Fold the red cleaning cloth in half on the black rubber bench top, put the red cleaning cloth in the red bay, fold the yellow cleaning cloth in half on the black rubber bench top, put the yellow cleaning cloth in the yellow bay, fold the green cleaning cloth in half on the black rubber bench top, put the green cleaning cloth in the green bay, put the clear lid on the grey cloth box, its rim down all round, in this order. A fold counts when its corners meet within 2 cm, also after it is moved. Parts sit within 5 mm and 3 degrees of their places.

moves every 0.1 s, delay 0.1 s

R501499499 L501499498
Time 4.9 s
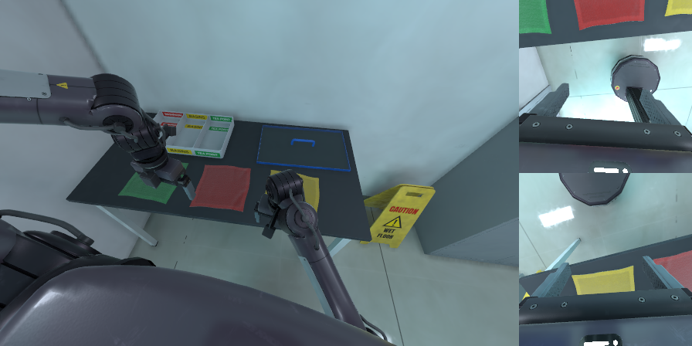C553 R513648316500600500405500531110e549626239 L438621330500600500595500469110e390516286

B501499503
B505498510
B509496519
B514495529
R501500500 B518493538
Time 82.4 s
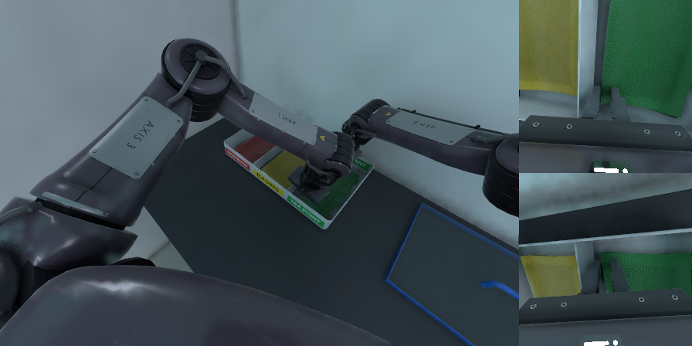C553 R570645381500594534570524433016e587549290 L533645343495596529570524433015e474539326

hold
R500499498 L500499499
hold
hold
hold
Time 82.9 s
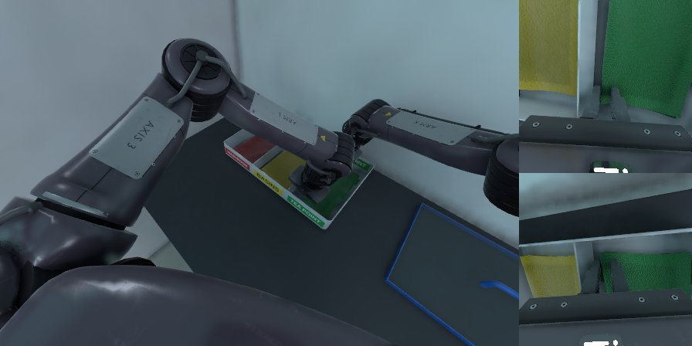C553 R570645381500594534570524433016e587549290 L534645343495596529570524433015e475539326

R500495498 L500496499
R502491497499500499500 L501492497500500499500
R504483495498500498500 L504483494499500498500
R506475492497500497500 L506475492497500497500
R510467488495500495500 L509468490495500495500
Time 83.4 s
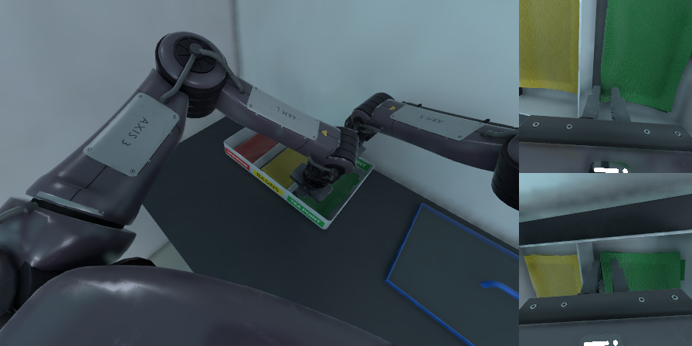C553 R572638379502595531571521432016e588544289 L536638341498596527571521432015e473535325

R513463485494500494500 L511464487494500494500
R515466482494503495500 L511466486495500494500e490485499
R517472478495507496522 L508472486496500495500
R517482475496511499500 L502481489497500496500
R518491474497515502500e513493490 L496489492499501497500
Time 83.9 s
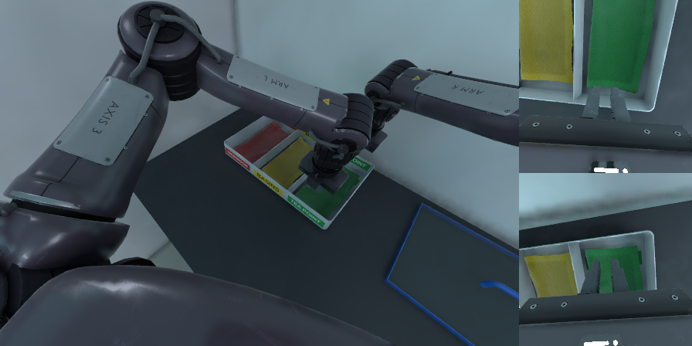C553 R581622369512597521565509424018e591534285 L540622335507598518572507431015e466529326

R517497474498518503500 L493494494500501498500
R517499473499519503500 L491496495500501498500
R516500473499519503500 L491497495500501498500
R516499472499519503500 L491497495500501498500
R516499473499518504500 L491496495501501498500
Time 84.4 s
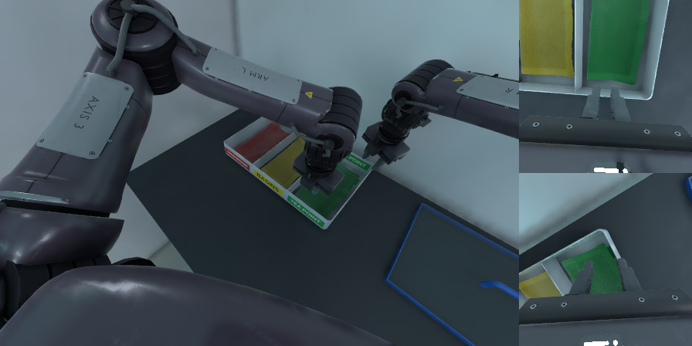C553 R591621355512598515533510406038e603532276 L536620332512598518571505430015e459527327

R517499473499519504500 L491496495501501498500
R517499473499519503500 L491497495
R516499473499519503500 L490497495500501499500
R516499473498519503500 L490497495500501498500
R515499473498518503500e510496484 L490496495500501498500
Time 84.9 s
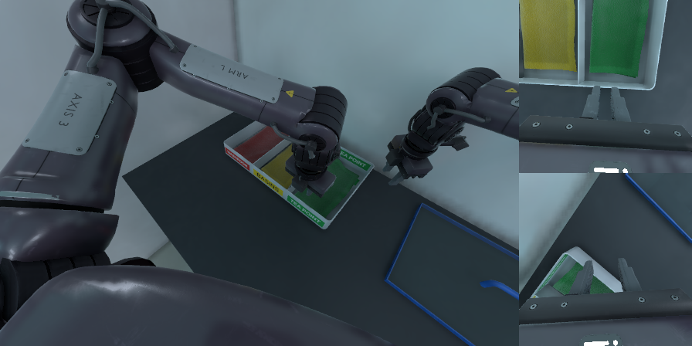C553 R601621341510599509497509400038e613534265 L532618330515597519570503428015e452527328

R515498473499518503500e509492483 L490496495501501498500
R516498473499519503500e511499482 L490497494501501498500
R516499473498519504500e511503482 L491497494
R516500473498519504500 L491497495500501499500
R516499474499519503500 L491496495500501498500
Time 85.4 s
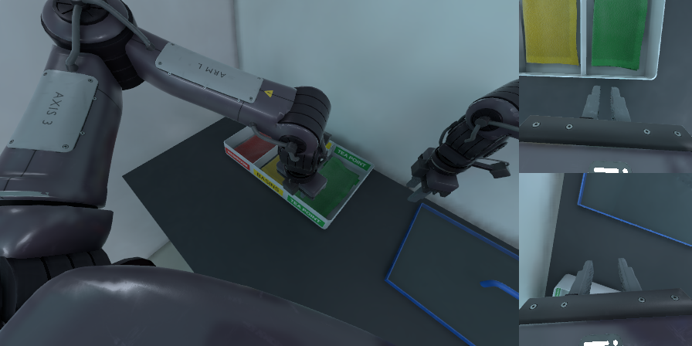C553 R610621326505600503461505408038e620533253 L527617327518596519568502427015e446526328

R515499474499518503500 L491496496501501498500
R514499474498518503500 L490497495501501498500
R513498477498516503500 L491497495e490498499
R509498483499512502500 L494497497500501499500e494497498
R505499489499508501500 L496499498
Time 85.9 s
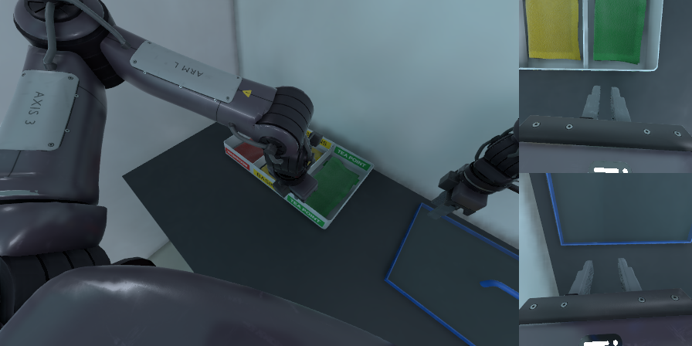C553 R618621314500600501434501425038e625536242 L523615325522596520567500426015e440525327

R502500494 L497499499
hold
R499499499500500500500
hold
B500499500
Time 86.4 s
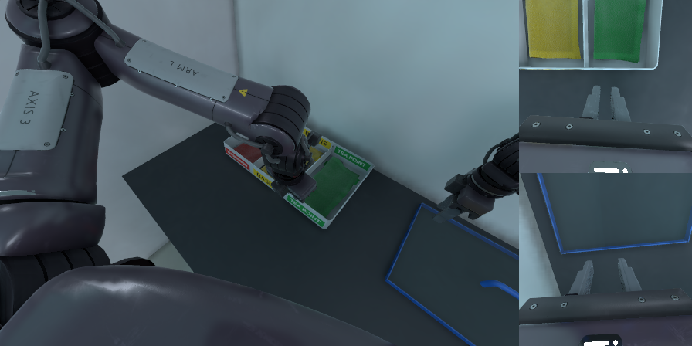C553 R619621313500600500432500427038e625537241 L523615325522596520567500426015e439525327

R498499500 B496494500
B489485500
B481474501
B475465501
B470457501
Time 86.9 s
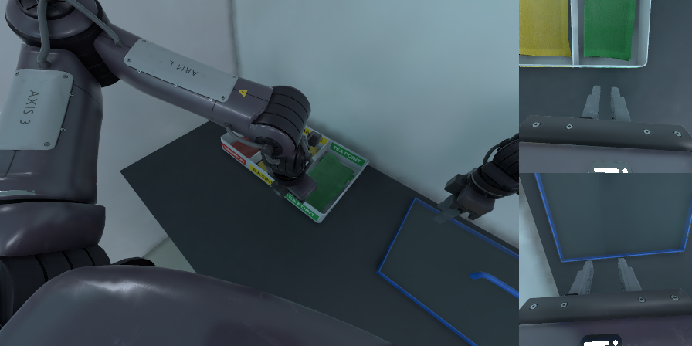C553 R619620312500600499432500427038e626537239 L523615324522596520567500426015e440525325

B466452502
B465450502
B465450502
B467453502
B470458502
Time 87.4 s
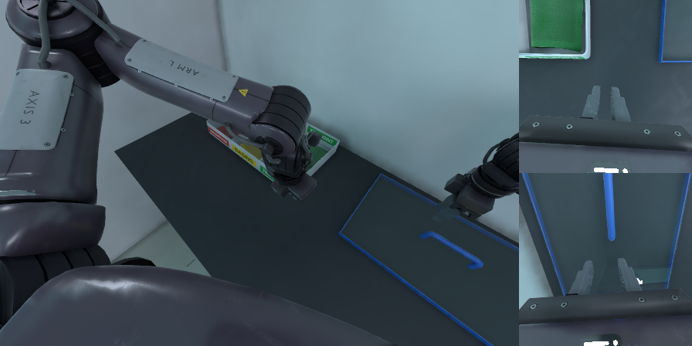C553 R619621313500600500432500427038e625537242 L522615325522596520567500426015e439525327

B475464501
B481473500
B488483500
hold
hold
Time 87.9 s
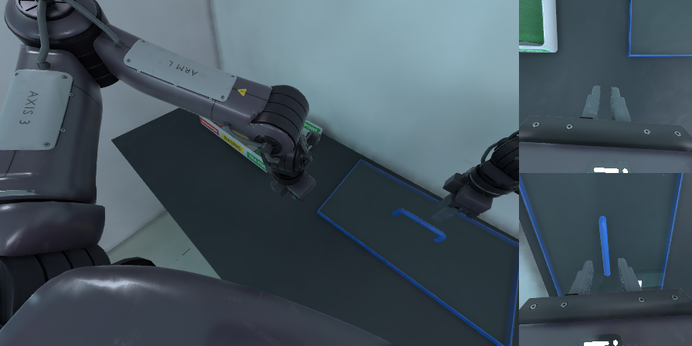C552 R618621314500600500432500427038e624537243 L522615326521596520567501426015e437525328

hold
hold
hold
hold
hold
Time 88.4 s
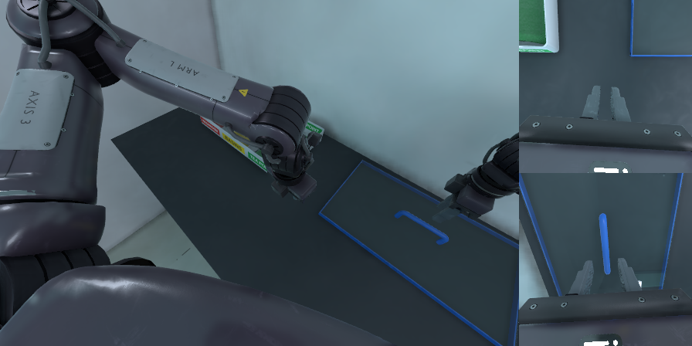C553 R619621313500600500432500427038e625537241 L523615325522596520567500426015e439525327

L498500500
hold
hold
R499507498
R500516498
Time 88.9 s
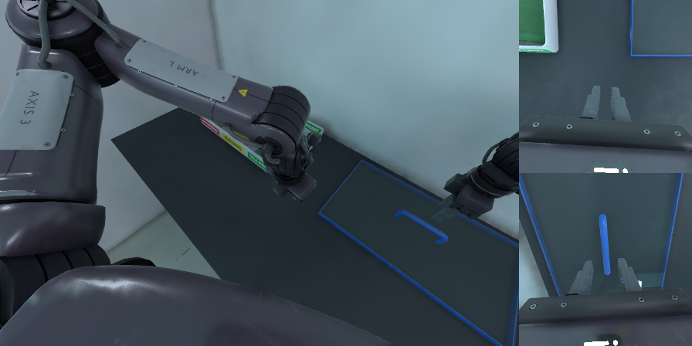C553 R619622313500600500432500427038e626537241 L523615325522596520567500426015e439525327

R500528498
R500536499
R499537499
R499531499
R499520499
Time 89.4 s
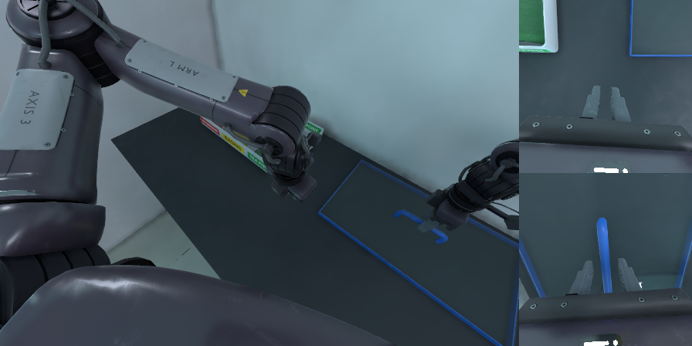C553 R619640312500600499432499427038e626544244 L522615325522596520567500426015e439525327

R499510499501500499462
R498504499
hold
R499499500
hold
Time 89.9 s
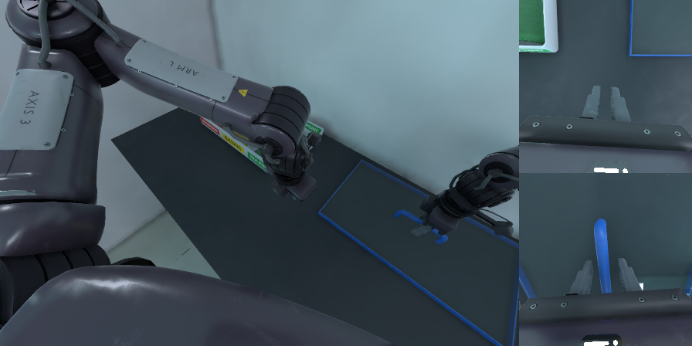C553 R619643312500600500432500427029e626545244 L522615325522596520567500426015e439525327

hold
hold
hold
hold
hold
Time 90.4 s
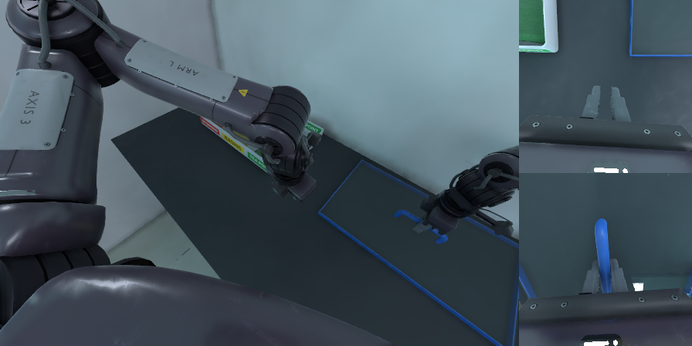C553 R619643313500600500432500427013e626545244 L522615325522596520567500426015e439525327

hold
hold
hold
R498494500
R498489500e498494504
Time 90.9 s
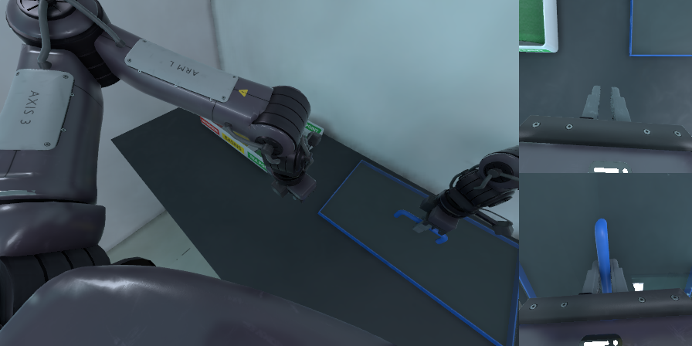C553 R619643312500600500432500427013e626545244 L522615325522596520567500426015e439525327

R495480504e497489505
R490471507
R483465514500500500500
R477464520
R473467525e486482526
